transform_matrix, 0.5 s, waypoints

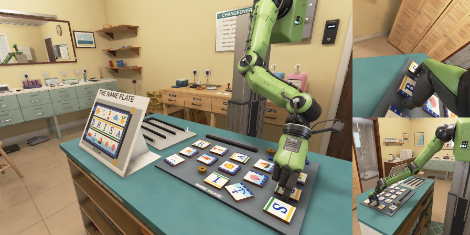R 444 -570 23, -2 -1 -100, 28 -96 0, 42, tips 14 8 124, 15 86 125, 6 44 75, -10 40 66. Base. Camera 625 -1031 367, -80 51 -32, 55 84 -3
matrix: 0.960 0.279 -0.018 0.444 0.279 -0.960 -0.006 -0.570 -0.019 0.001 -1.000 0.023; gripper: 0.042; thumb: 0.014 0.008 0.124; index: 0.015 0.086 0.125; middle: 0.006 0.044 0.075; ring: -0.010 0.040 0.066
base: 0.000 0.000 0.000

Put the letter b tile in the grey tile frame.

matrix: 0.960 0.280 -0.020 0.443 0.280 -0.960 -0.004 -0.570 -0.020 -0.002 -1.000 0.021; gripper: 0.019; thumb: 0.015 0.020 0.124; index: 0.016 0.074 0.125; middle: 0.006 0.044 0.072; ring: -0.010 0.040 0.063
